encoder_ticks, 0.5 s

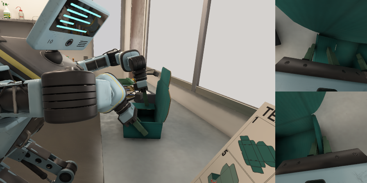R joints 142 32 -106 124 53 -82 101, 552 -112 32, 68 -4 -74, -5 -100 0, 14. L joints 147 30 -100 100 94 -77 68, 573 102 84, 28 -7 -96, -5 -100 6, 39. Torso joints 250. Base. Camera 497 -709 351, 3 97 -25, 100 -2 5
3659,2408,836,3455,2654,1121,3199,14,3721,2387,906,3187,3114,1167,2822,39,250,0,0,2048

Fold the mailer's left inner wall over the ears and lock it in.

3657,2409,835,3449,2650,1124,3196,14,3742,2396,873,3295,2947,1187,2945,22,249,0,0,2048
